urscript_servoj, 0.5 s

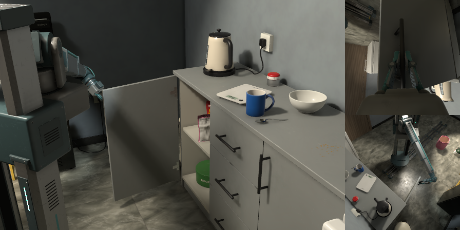R joints -30 69 238 191 -38 -95 127, 761 257 240, -1 -71 -70, 100 -1 0, 11. Torso joints 668. Base. Camera -828 -956 1004, 82 42 -39, 45 -89 -3
servoj([-0.5309, 1.1970, 0.238, 0.191, -0.6580, -1.6615, 2.2125])
rq_move(226)
set_torso([0.668])
set_base([0.000, 0.000, 0.0000])

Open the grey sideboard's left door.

servoj([-0.5361, 1.2117, 0.253, 0.207, -0.6345, -1.6906, 2.2468])
rq_move(255)
set_base([0.000, 0.000, -0.0003])
